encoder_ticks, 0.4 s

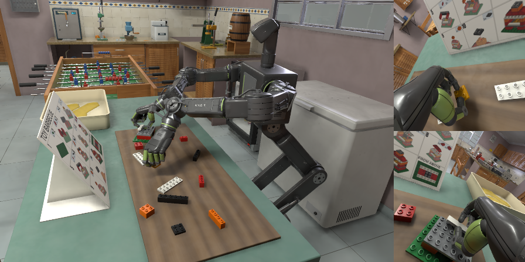R joints 84 12 -91 84 32 -74 93, 623 28 48, 29 13 -95, 95 -17 27, 3, tips 18 33 106, 18 58 108, 6 44 64, -10 42 57, -21 41 52. L joints 105 51 -113 93 62 -77 91, 572 356 47, 0 -1 -100, -71 -71 1, 8, tips 17 -31 107, 18 -62 107, 6 -45 63, -10 -43 56, -22 -42 51. Torso joints 342. Base. Camera 606 1221 581, -19 -89 -42, -98 19 4
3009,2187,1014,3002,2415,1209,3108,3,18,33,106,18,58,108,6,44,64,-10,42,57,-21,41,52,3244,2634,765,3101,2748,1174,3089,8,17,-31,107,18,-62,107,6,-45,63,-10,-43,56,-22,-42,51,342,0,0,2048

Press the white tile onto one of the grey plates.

3008,2190,1021,3009,2411,1202,3105,0,17,35,106,19,53,105,6,44,64,-11,42,57,-21,41,52,3249,2634,757,3103,2749,1178,3094,0,18,-34,104,19,-57,105,6,-45,63,-10,-44,56,-21,-42,51,344,0,0,2048
